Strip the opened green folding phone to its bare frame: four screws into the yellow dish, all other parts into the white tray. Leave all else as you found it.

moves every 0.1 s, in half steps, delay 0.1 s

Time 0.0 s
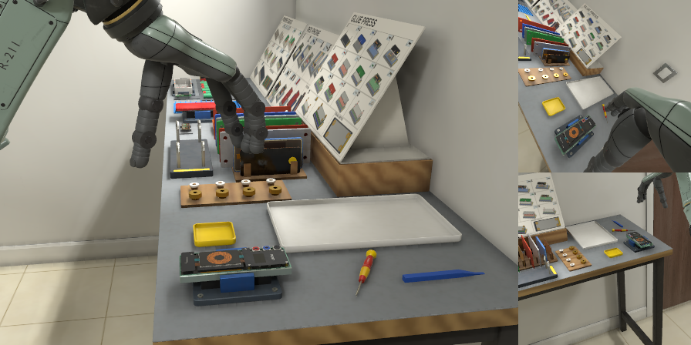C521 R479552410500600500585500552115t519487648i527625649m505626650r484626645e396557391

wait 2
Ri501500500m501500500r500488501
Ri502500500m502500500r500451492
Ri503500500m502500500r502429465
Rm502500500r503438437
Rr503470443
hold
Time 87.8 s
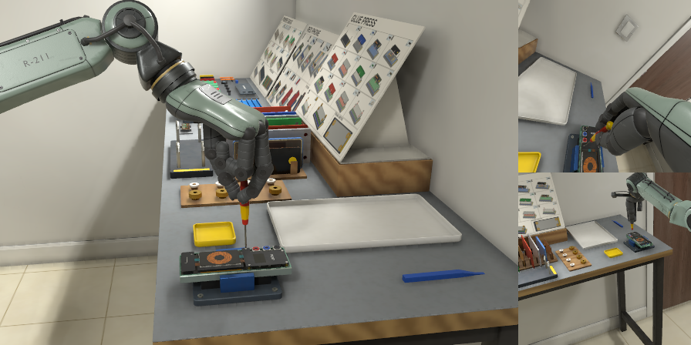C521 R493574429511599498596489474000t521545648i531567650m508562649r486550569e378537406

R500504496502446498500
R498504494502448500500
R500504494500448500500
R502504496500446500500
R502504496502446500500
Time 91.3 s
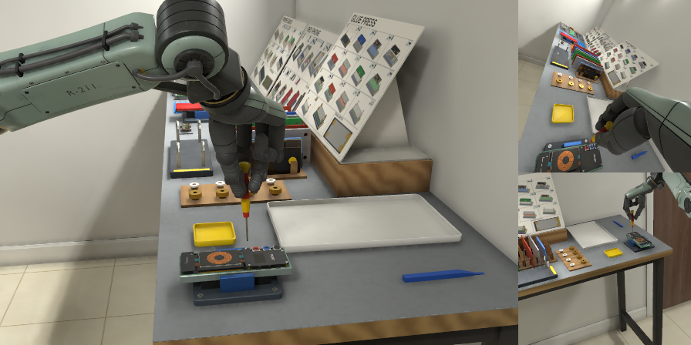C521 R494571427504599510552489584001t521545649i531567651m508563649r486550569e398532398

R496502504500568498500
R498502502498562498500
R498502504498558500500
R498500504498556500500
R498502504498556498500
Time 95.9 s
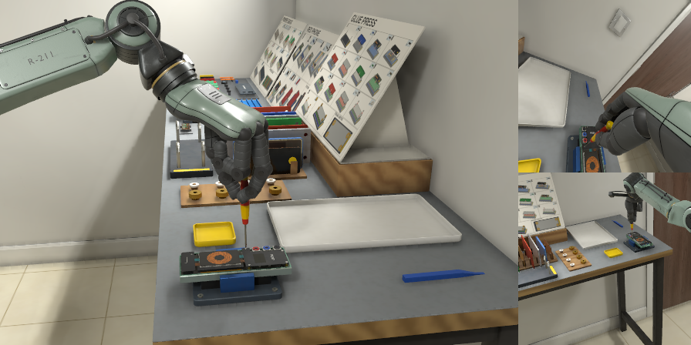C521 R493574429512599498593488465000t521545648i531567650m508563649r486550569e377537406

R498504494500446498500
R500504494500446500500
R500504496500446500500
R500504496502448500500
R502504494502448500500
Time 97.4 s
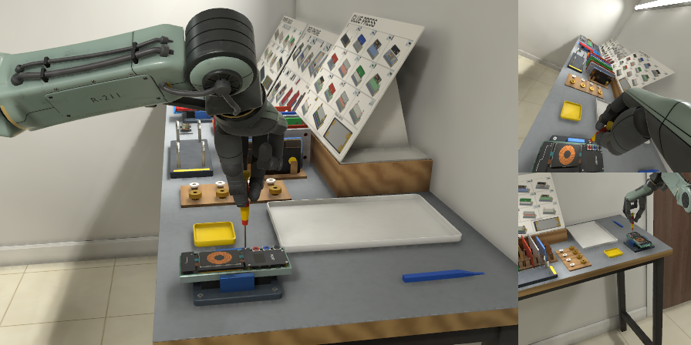C521 R494575427500599512521488597000t521545648i531567650m508563649r486550569e407528396

R504502502500434502500
R504504502500440502500
R504504502500442502500
R504504502500444500500
R504504502498450500500
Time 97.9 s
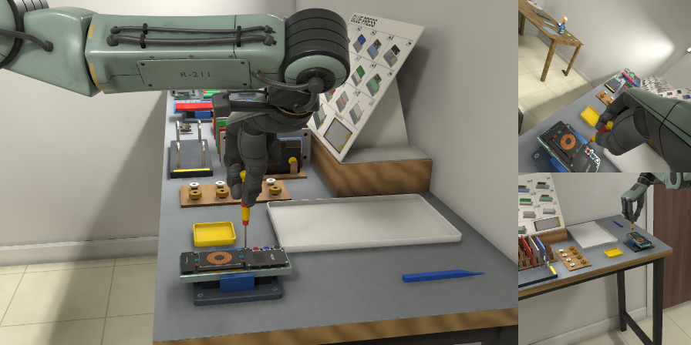C521 R495575427493599510462488592000t521545648i531567650m508563649r486550569e431512398

R502502504498460500500
R500502502498478500500
hold
R500494500500504500500
R500490500500516500500
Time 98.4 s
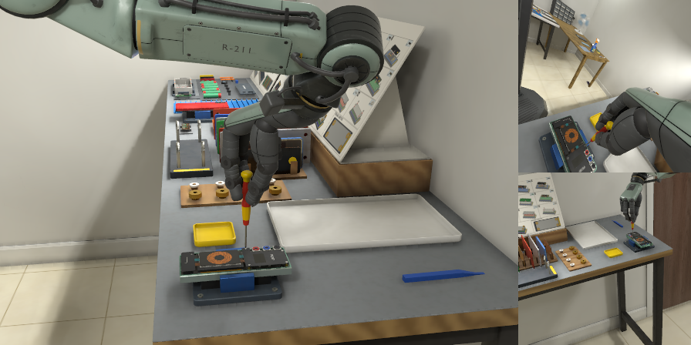C521 R495574427490599507437488577000t521545648i531567650m508563649r486550569e441500401

R498492498500532500500t501504499i499494498
R496496498500546500500r500500501
R494496498500550500500t501505499
R494494498502554500500
R494496498502560500500t502506498
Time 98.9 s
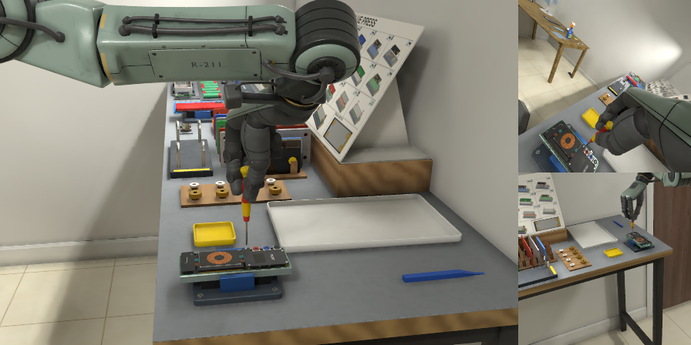C521 R495573427493599510465489593001t521545648i532566650m508563649r486550570e429513398

R496496500500564500500i498493498r500500499
R496496500500566500500
R494498500500572498500
R492500502500578498500
R492500502500578498500
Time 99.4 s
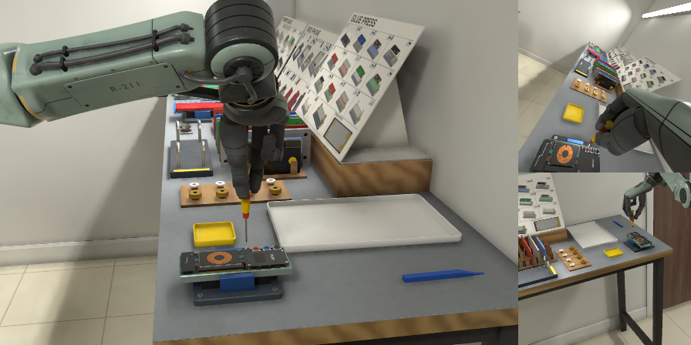C521 R494571427500599512525489596001t521545648i531566651m508563649r486550569e407528396

R494500504500572498500
R496500504500570498500
R498500504500566498500
R498502504500560498500
R498502504498556500500
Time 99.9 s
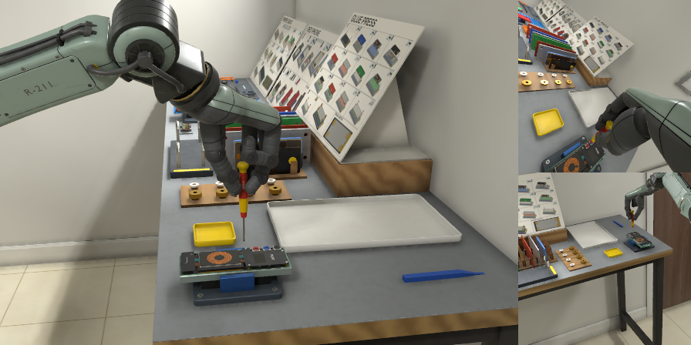C521 R493571427507599510581488558001t521545648i531566651m508563649r486550569e383536400

R498500504498556500500
R500500504498556498500
R498500504498554498500
R500500506498552498500
R500500506500554500500
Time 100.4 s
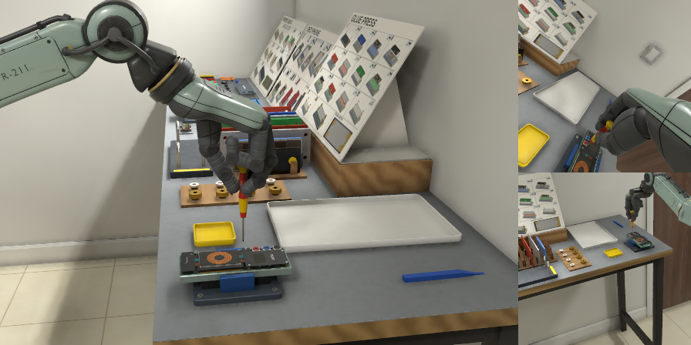C521 R492571428511599504599488509001t521545648i531566651m508563649r486550569e374538403

R502500504500556500500
R502500504498558500500
R502500506498560500500
R502500506498562500500
R504500506498570502500
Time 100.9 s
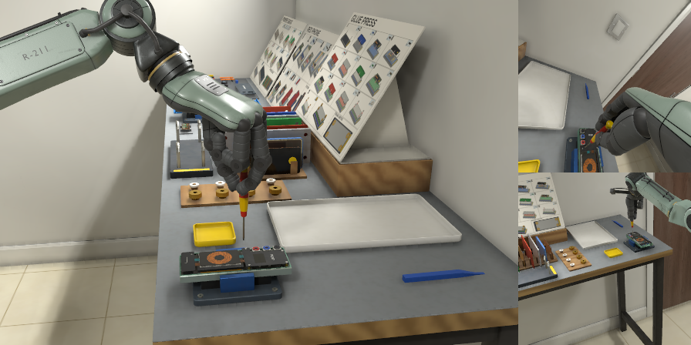C521 R493571429513599498589488456001t521545648i531566651m508563649r486550569e379537407

R504500506498576502500
R506500506498580502500
R506500504500582502500
R506498504500578502500
R504500504500558504500
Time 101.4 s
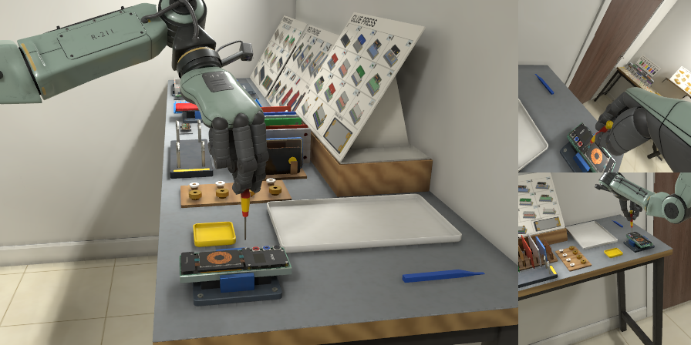C521 R494571430509599491537488408001t521545648i531566651m508563649r486550569e398530420

R502502502500536504500
R500502500500516504500
R500500498500504502500
Rt501505499i498494498
Rt500504499i499495498r500500501
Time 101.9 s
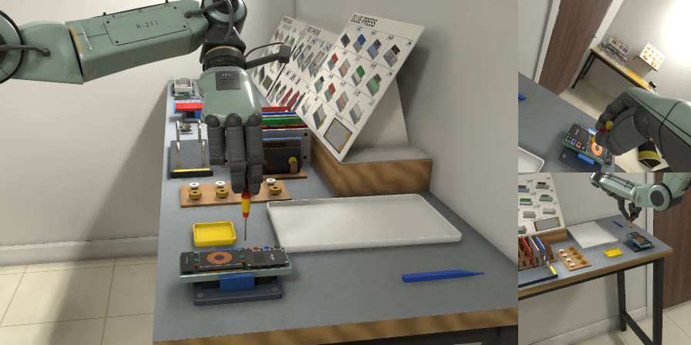C521 R494572430504599488508488401001t521545648i531566651m508563649r486550569e409523426

Rr500500502
Rt501504499
Rr500500502
R498502502496500500500
R498506502494500498500
